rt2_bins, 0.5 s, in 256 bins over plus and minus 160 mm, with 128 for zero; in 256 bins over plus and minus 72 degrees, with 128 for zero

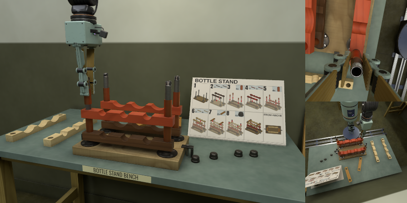R 675 46 258, -1 0 -100, -100 0 1, 27. Base. Camera -90 -447 412, 93 28 -23, 29 -96 0

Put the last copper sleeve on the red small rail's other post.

0 128 128 112 128 128 128 193 128 128 128
